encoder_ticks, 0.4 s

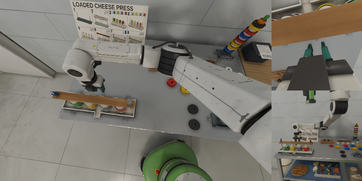R joints 14 57 -80 81 -124 93 94, 765 271 70, 0 0 -100, 52 86 0, 32. Torso joints 489. Base. Head -24 69. Camera 493 172 584, 33 -15 -93, -41 -91 0
2202,2700,1142,2964,640,3112,3117,32,489,0,0,2048,1775,2830

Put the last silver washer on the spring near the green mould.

2199,2681,1128,2936,624,3080,3101,32,489,0,0,2048,1775,2830
